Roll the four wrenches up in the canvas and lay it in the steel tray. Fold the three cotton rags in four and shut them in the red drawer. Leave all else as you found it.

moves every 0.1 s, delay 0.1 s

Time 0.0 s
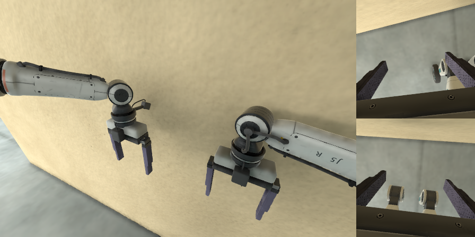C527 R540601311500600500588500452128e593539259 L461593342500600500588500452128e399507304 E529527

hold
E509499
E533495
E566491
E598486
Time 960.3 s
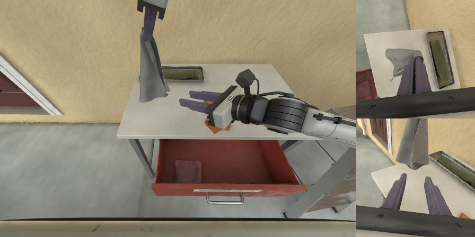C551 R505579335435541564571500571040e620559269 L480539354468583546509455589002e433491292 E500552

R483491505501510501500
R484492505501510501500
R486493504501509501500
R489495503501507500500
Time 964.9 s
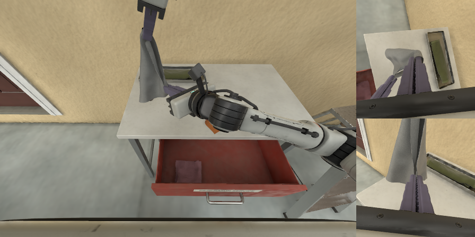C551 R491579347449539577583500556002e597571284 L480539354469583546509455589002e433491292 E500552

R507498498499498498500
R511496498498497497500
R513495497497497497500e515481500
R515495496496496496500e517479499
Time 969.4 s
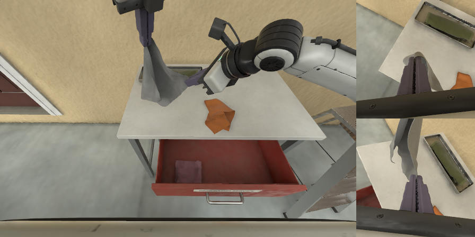C551 R510571347453569554556476579002e611543285 L477544356480587545585493552002e424495293 E500552

R505496502500496495500 L498504501496517505500e493501499
R505496503500496495500 L498504500497517505500
R505496503499496495500 L498503500497517505500
R505496503499496495500 L499504501496517505500
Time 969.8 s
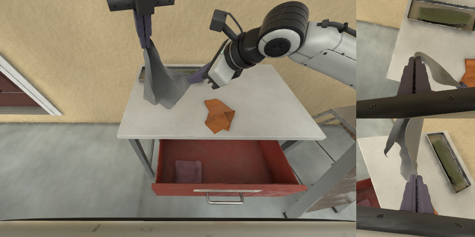C551 R512570348455573551549473583002e610540286 L476545356485588544596502529002e420496293 E500552

R506495503500496495500 L499505501496516505500
R506495504500497495500 L498505501497516505500
R505495504499497495500 L498505500497517504500
R505495504499496495500 L498505501497517504500
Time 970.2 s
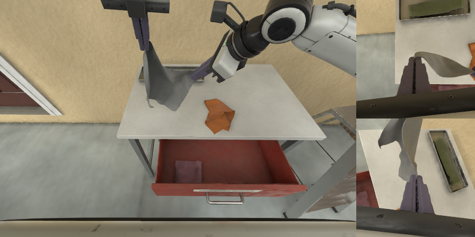C551 R515568349458577548543470585002e609538287 L476547356488589543599510507002e418498293 E500552

R505495503499496496500 L498504501497517505500
R505495503499496496500 L499504500497517505500e496501499
R505495503500496495500 L498505500497517505500
R504495503500497495500 L497505501497517505500
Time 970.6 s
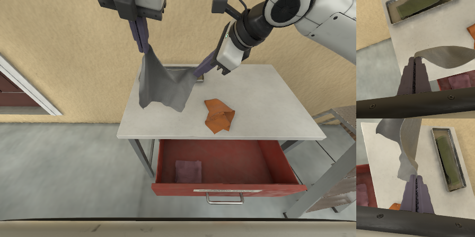C551 R517565351460580544535469588002e607534288 L475549356493591541596517477002e414500293 E500552

R504496504499497495500 L498505500496517504500
R504497503499496495500 L499505500497517504500
R504496503499496496500e498491501 L498504501498517504500
R504496503499497496500 L498504501499517504500
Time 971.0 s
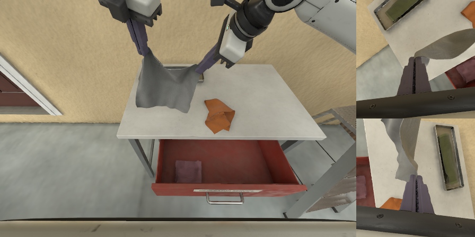C551 R519564352464583542529468590002e606532290 L474551356497592538587521455002e413502293 E500552

R504496504499497496500 L498504501500517504500e493502499
R504497504499497496500 L499504501500518503500e491502498
R504497503500497496500 L499505501500518503500
R503497503500497496500 L499505501500517503500
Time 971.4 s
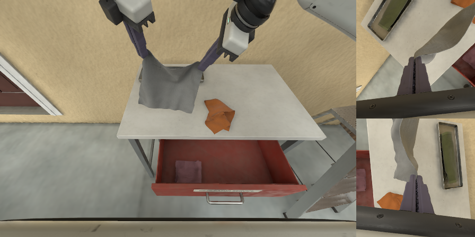C551 R521562354467586538522467592002e604528291 L473553357503593537568525432002e409505292 E500552

R503496503499497497500 L499504501500517503500
R503497502499497497500 L498504500500518503500
R503497503499497496500 L498505500501518503500
R503497503499497496500 L499505500501517503500
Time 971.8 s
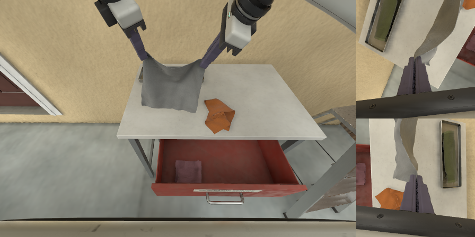C551 R522561355470589536516468593002e601526292 L473555357509593536547528416002e405508292 E500552

R503497503499497496500 L499504501500517503500
R503498503499497496500 L499504501500518503500
R503497503499497496500 L498505500500518503500e495502498
R503497503499497497500 L498505500500516503500
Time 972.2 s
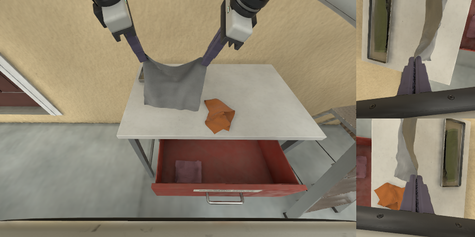C551 R523559356474591533510469594002e599524293 L472557357514593533522530407002e403510292 E500552

R502498502499497497500 L499503500500515502500
R502499502499498497500 L500503500500512502500
R501499502500498498500 L499503501500509502500
R500499501500499499500
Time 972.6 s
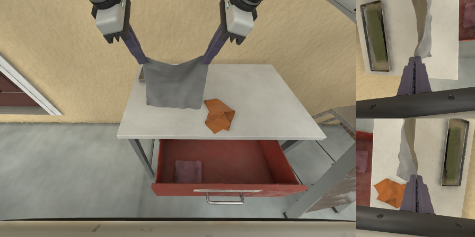C551 R524559357476592531505470595002e597523294 L472559357517594531505530405002e402511292 E500552

R500500500
hold
hold
hold
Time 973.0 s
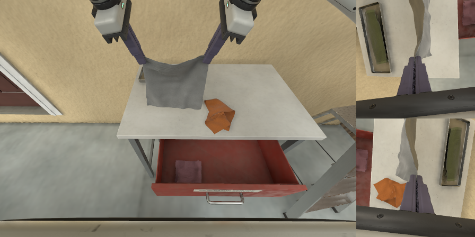C551 R524559357477592531505470595002e596523294 L472559358517594530502530405002e402512292 E500552

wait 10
R500502505 L499502504
R500504510 L497506510
R500507514499500500500 L496510514499501500500
R500510516499500499500 L496512516
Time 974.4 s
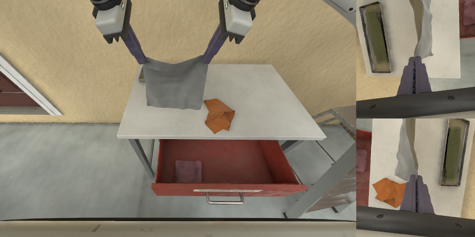C551 R524560360476592530505470595002e594524296 L471561360517594530502530405002e404513293 E500552

R500512515499500499500 L496513515499500500500
R500513512499500499500 L496515512499500500500
R501514508499500499500 L497516508499500500500
R500515504498500499500 L499517504498500500500
